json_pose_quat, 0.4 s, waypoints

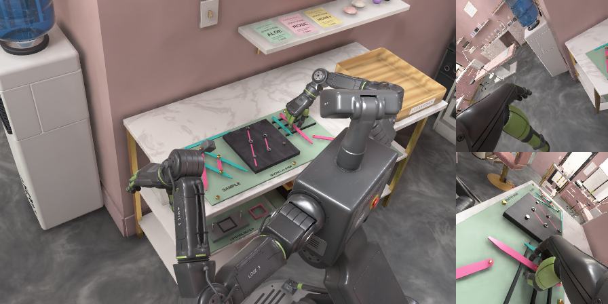R 403 -466 23, 0 0 -100, 32 95 0, 12, tips 15 27 124, 16 66 125, 6 44 74, -10 40 66, -21 39 59. L 344 373 357, 0 0 -100, -100 0 0, 96, tips 15 12 123, 21 -106 124, 4 -106 125, -13 -107 122, -28 -104 102. Base. Camera -244 932 1289, 41 -60 -69, -78 -62 7
{"right": {"position": [0.403, -0.466, 0.023], "rotation": [0.001, 0.161, 0.987, 0.001], "gripper": 0.012, "thumb": [0.015, 0.027, 0.124], "index": [0.016, 0.066, 0.125], "middle": [0.006, 0.044, 0.074], "ring": [-0.010, 0.040, 0.066], "little": [-0.021, 0.039, 0.059]}, "left": {"position": [0.344, 0.373, 0.357], "rotation": [0.000, 0.707, -0.707, 0.000], "gripper": 0.096, "thumb": [0.015, 0.012, 0.123], "index": [0.021, -0.106, 0.124], "middle": [0.004, -0.106, 0.125], "ring": [-0.013, -0.107, 0.122], "little": [-0.028, -0.104, 0.102]}, "base": [0.000, 0.000, 0.000]}

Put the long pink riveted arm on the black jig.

{"right": {"position": [0.404, -0.467, 0.023], "gripper": 0.000, "thumb": [0.016, 0.040, 0.121], "index": [0.017, 0.054, 0.122], "middle": [0.006, 0.044, 0.071], "ring": [-0.010, 0.040, 0.063], "little": [-0.020, 0.039, 0.056]}, "left": {"position": [0.344, 0.372, 0.357], "rotation": [0.001, 0.707, -0.707, 0.000]}}
